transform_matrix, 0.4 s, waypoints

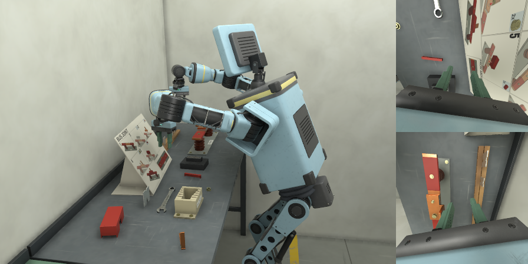R 612 -158 247, 1 1 -100, 86 52 1, 38. L 474 233 162, 0 0 -100, 100 -3 0, 43. Base. Camera -429 1614 724, 44 -85 -29, -89 -45 -4
right matrix: -0.517 0.856 0.009 0.612 0.856 0.517 0.009 -0.158 0.003 0.013 -1.000 0.247; gripper: 0.038
left matrix: 0.032 0.999 0.004 0.474 0.999 -0.032 -0.002 0.233 -0.002 0.004 -1.000 0.162; gripper: 0.043
base: 0.000 0.000 0.000

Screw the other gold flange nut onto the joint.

right matrix: -0.517 0.856 0.010 0.612 0.856 0.517 0.010 -0.158 0.004 0.014 -1.000 0.247
left matrix: 0.032 0.999 0.003 0.474 0.999 -0.032 -0.001 0.233 -0.001 0.003 -1.000 0.162
base: -0.041 0.061 0.102
